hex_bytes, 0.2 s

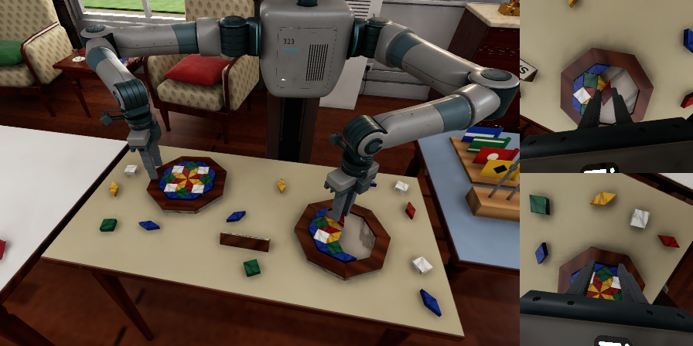R -328 625 688, 1 100 0, -2 0 100, 51. L 224 622 506, 0 100 0, 84 0 54, 23. Base. Camera 695, 0 68 73, 100 -1 0

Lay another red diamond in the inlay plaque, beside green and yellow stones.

A0891680E80180D82A99374E7B57FE7FD8118F4FF3800800800
